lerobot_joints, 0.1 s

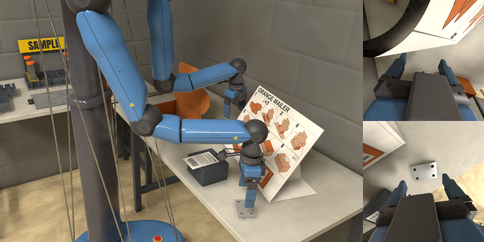R joints -19 16 77 0 -93 -3, 508 -69 67, 0 0 -100, 38 -93 0, 94. L joints 35 -5 110 -6 -101 -66, 346 428 116, 0 13 -99, -49 -86 -11, 86. Torso joints 786. Base. Camera 603 -912 725, -32 84 -44, 93 37 3
{"right_j1.pos": -18.9, "right_j2.pos": 15.9, "right_j3.pos": 76.8, "right_j4.pos": 0.0, "right_j5.pos": -92.6, "right_j6.pos": -3.2, "right_grip.pos": 100, "left_j1.pos": 34.8, "left_j2.pos": -4.5, "left_j3.pos": 110.3, "left_j4.pos": -5.9, "left_j5.pos": -101.4, "left_j6.pos": -65.8, "left_grip.pos": 91, "t1.pos": 786.4, "forward.pos": 0.0, "left.pos": 0.0, "turn_left.pos": 0.0}

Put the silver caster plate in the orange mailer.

{"right_j1.pos": -18.8, "right_j2.pos": 15.7, "right_j3.pos": 77.1, "right_j4.pos": 0.0, "right_j5.pos": -92.7, "right_j6.pos": -3.2, "right_grip.pos": 100, "left_j1.pos": 39.2, "left_j2.pos": 2.9, "left_j3.pos": 100.3, "left_j4.pos": -0.8, "left_j5.pos": -97.0, "left_j6.pos": -77.4, "left_grip.pos": 91, "t1.pos": 786.4, "forward.pos": 0.0, "left.pos": 0.0, "turn_left.pos": 0.0}
